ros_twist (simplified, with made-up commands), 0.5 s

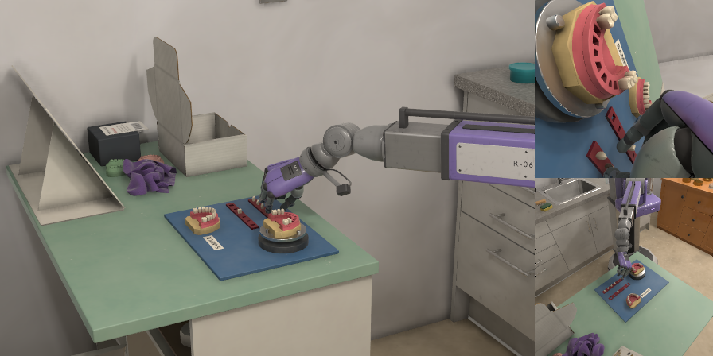R 648 -416 42, 11 -56 -82, 98 19 0, 5, tips 15 31 122, 16 64 122, 6 37 87, -9 32 78, -18 32 70. Base. Camera 889 1336 812, -12 -92 -37, -99 14 -2

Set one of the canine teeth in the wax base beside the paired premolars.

twist: {linear: {x: 0.000, y: 0.001, z: -0.034}, angular: {x: 0.00, y: 0.00, z: 0.00}}
gripper: {position: 0.005}
thumb: {thumb_x: 0.000, thumb_y: 0.000, thumb_z: 0.000}
index: {index_x: 0.000, index_y: 0.000, index_z: 0.000}
middle: {middle_x: 0.000, middle_y: 0.000, middle_z: 0.000}
ring: {ring_x: 0.000, ring_y: 0.000, ring_z: 0.000}
little: {little_x: 0.000, little_y: 0.000, little_z: 0.000}
cmd_vel: {linear: {x: 0.000, y: 0.000}, angular: {z: 0.000}}
